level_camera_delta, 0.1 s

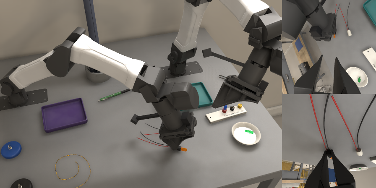R 104 762 521, 46 87 -20, 29 7 96, 13. L 214 613 561, -40 81 -44, 41 58 70, 33. Camera 776, 0 72 70, 100 0 0

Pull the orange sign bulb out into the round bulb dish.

R500496502501499496497 L495505495500500500495
